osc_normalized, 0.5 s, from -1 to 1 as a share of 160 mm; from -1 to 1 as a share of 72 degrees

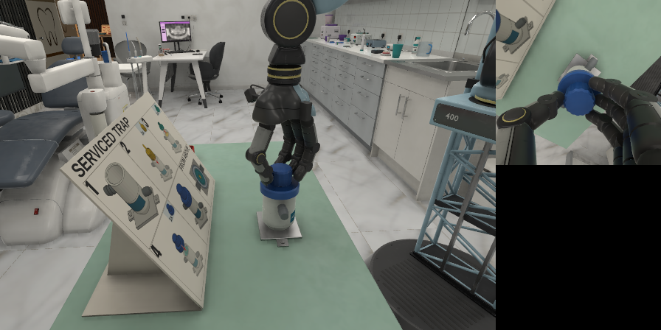R 749 -35 965, 0 0 -100, -98 -21 0, 46, tips 0 -34 176, 30 24 177, 0 36 179, -30 24 177. Camera 1037 428 1245, -38 -81 -45, -90 43 -1

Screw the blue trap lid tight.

[0.000, -0.004, -0.002, 0.001, 0.004, 0.220, 0.22, 0.000, -0.052, 0.001, 0.000, 0.072, 0.006, 0.000, 0.032, 0.001, 0.000, 0.073, 0.006]
